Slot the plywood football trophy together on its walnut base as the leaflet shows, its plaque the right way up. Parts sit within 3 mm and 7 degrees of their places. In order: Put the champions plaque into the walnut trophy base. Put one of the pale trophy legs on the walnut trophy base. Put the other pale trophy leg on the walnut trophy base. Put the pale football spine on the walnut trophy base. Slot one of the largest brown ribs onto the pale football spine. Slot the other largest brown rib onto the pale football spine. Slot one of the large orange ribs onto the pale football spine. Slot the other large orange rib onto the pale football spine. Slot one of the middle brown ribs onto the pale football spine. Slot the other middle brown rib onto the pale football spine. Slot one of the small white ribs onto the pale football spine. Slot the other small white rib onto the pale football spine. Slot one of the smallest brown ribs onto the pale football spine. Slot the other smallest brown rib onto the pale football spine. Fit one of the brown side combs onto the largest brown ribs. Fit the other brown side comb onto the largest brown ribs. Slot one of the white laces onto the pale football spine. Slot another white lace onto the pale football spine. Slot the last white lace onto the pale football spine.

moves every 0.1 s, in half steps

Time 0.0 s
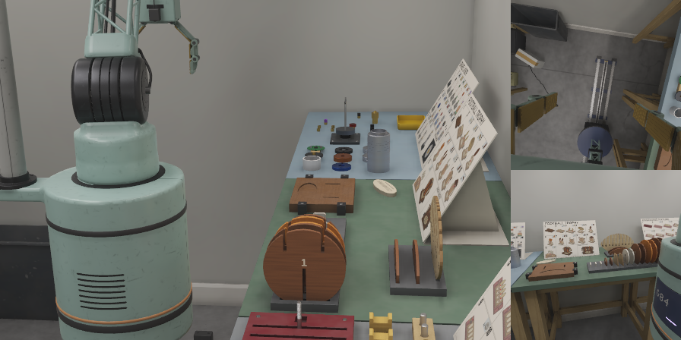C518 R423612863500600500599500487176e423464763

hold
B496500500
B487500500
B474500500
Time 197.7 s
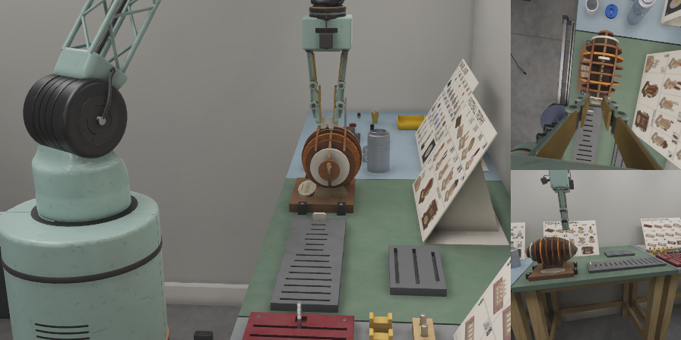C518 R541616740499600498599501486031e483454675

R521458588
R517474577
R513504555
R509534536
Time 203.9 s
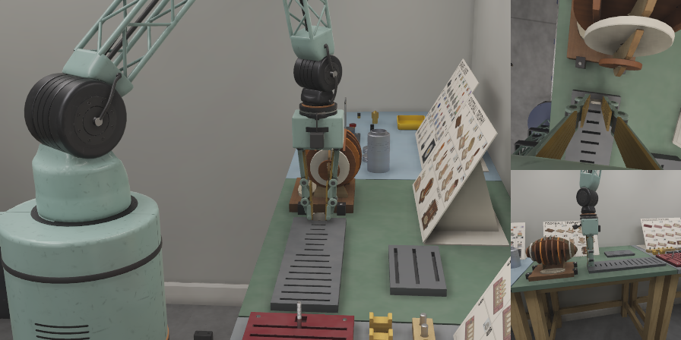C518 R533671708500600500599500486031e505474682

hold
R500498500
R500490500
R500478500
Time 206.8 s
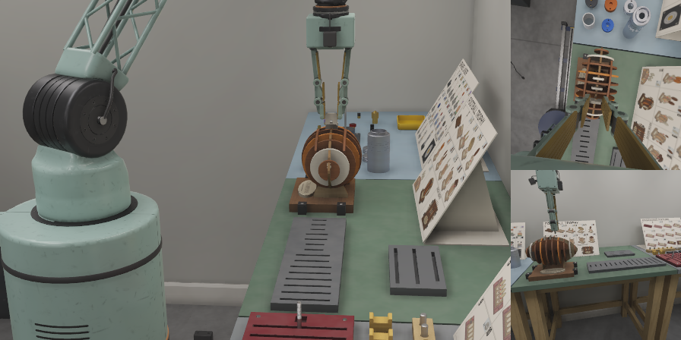C518 R545618751500600500599500486031e485459681

R498516501
R498522499
R500522500
R500520500
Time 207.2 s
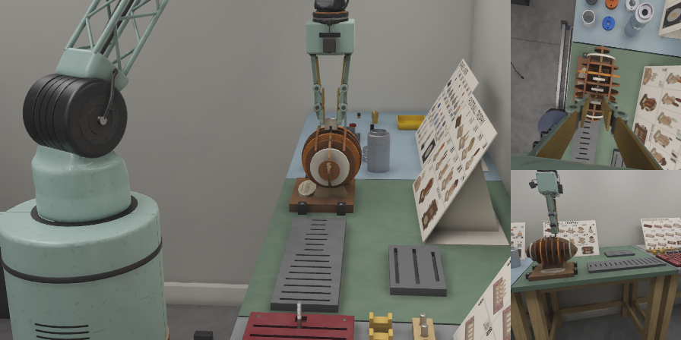C518 R544623751500600500599500486031e486461683

R500520500
R500518500
R500516500
hold
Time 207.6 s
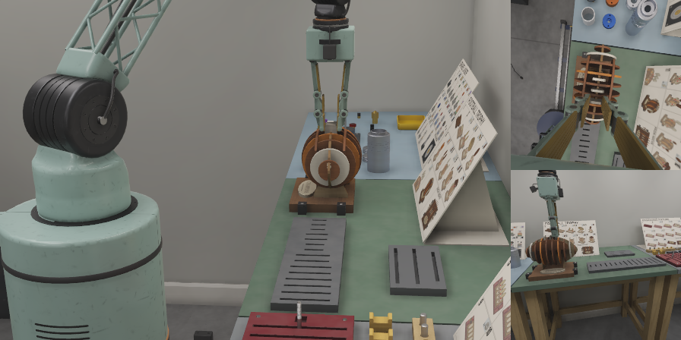C518 R544627751500600500599500486031e488463685

R500502500
hold
hold
R500500500498500499511
hold
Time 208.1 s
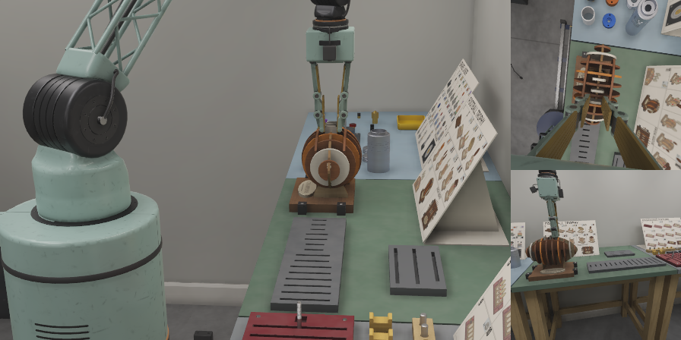C518 R544627751500600499599500486031e488463685

hold
hold
R500498500
R500490500
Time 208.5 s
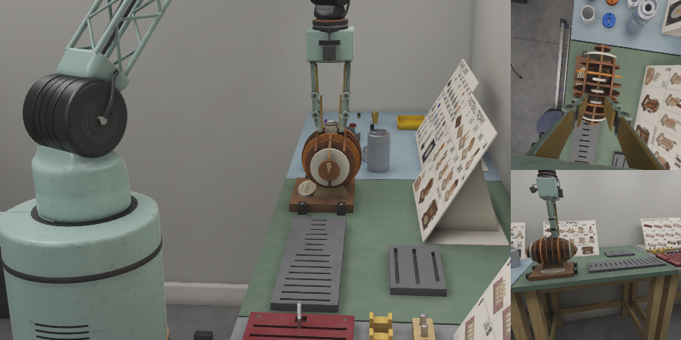C518 R544627751500600499599500486042e488463685

R500474500
R499450496
R499430489502498501540
R495416470502498501540
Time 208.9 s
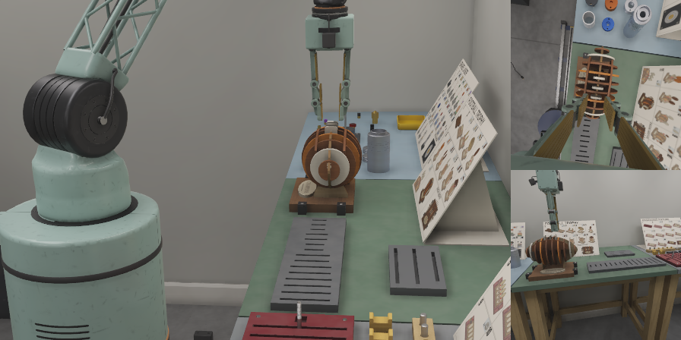C518 R544617750500600500599500487042e484458680

R495416449500500500540
R492432436499502502540
R492452436498500501540
R496472453498500501540
